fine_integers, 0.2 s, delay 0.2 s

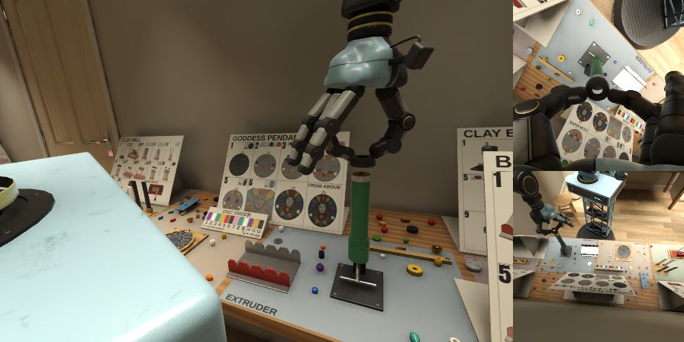R 528 40 1045, -3 2 -100, -89 46 4, 29, tips 0 -29 158, 30 109 169, 0 24 160, -30 106 170. Camera 153 -163 1141, 59 77 -26, 78 -62 -8
52848,4033,104540,16186,-26692,-467,2916,0,-2893,15799,3034,10873,16936,0,2353,16002,-3034,10552,17021

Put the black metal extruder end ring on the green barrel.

52968,4146,103506,16175,-26720,-478,1448,0,-2591,15685,3034,10850,16950,0,1892,15822,-3034,10623,16986
